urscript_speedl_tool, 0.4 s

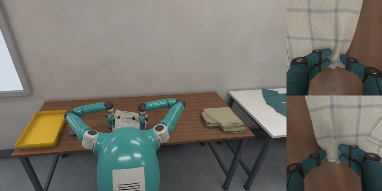R -8 1060 1188, 0 100 3, 13 -3 99, 24, tips 0 -24 146, 12 17 146, -12 17 146. L -269 1059 1220, 1 100 4, -13 5 -99, 17, tips 0 20 145, 12 -14 147, -12 -15 147. Base. Camera 1877, 0 52 85, 100 0 0

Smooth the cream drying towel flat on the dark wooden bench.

speedl(in_tool([0.001, 0.012, -0.002, -0.07, 0.01, 0.01]), a=5) # right
rq_move(229) # right
set_thumb([0.000, 0.003, 0.001]) # right
set_index([0.000, -0.013, 0.001]) # right
set_middle([0.000, -0.013, 0.001]) # right
speedl(in_tool([-0.001, -0.012, 0.000, 0.07, -0.01, 0.00]), a=5) # left
rq_move(251) # left
set_thumb([0.000, -0.013, 0.000]) # left
set_index([0.000, 0.016, 0.001]) # left
set_middle([0.000, 0.016, 0.000]) # left
set_base([0.000, 0.000, 0.000])
